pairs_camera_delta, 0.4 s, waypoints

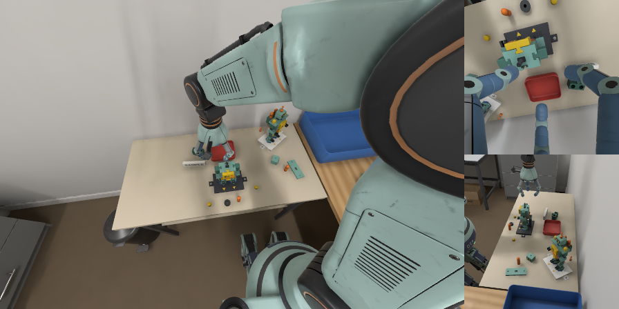R -57 -8 550, 0 55 84, -82 -48 31, 65, tips 0 -41 147, 35 20 147, -35 20 146. Base. Camera 705, 0 -53 -85

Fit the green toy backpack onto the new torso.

position x=-35 y=-43 z=+25 rotation rx=+0.7 ry=-18.5 rz=-28.6 grip=-1 thumb thumb_x=+0 thumb_y=+1 thumb_z=+0 index index_x=+0 index_y=+0 index_z=+0 middle middle_x=+0 middle_y=+0 middle_z=+0
